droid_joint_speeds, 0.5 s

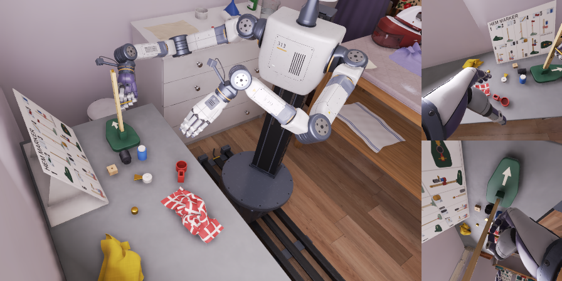R joints 27 57 -7 79 95 -68 132, 638 -441 188, 76 65 0, -1 2 -100, 0, tips 17 36 106, 19 52 108, 6 44 64, -10 42 57, -22 41 52. L joints 70 1 -55 85 40 -86 62, 595 -139 247, -6 -33 -94, -99 16 0, 96, tips 15 12 123, 21 -106 124, 4 -106 125, -13 -107 122, -28 -104 102. Torso joints 696. Base. Camera 1312 289 991, -64 -32 -70, -53 84 10

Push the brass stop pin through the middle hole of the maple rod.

[0.00, 0.00, 0.00, 0.00, 0.00, 0.00, 0.00, 0.87, 0.000, -0.019, 0.001, -0.002, 0.027, 0.000, 0.000, -0.001, 0.011, 0.001, -0.003, 0.008, -0.001, -0.002, 0.007, 0.00, 0.00, 0.00, 0.00, 0.00, 0.00, 0.00, 0.00, 0.000, 0.000, 0.000, 0.000, 0.000, 0.000, 0.000, 0.000, 0.000, 0.000, 0.000, 0.000, 0.000, 0.000, 0.000, 0.000, 0.000, 0.000, 0.000]
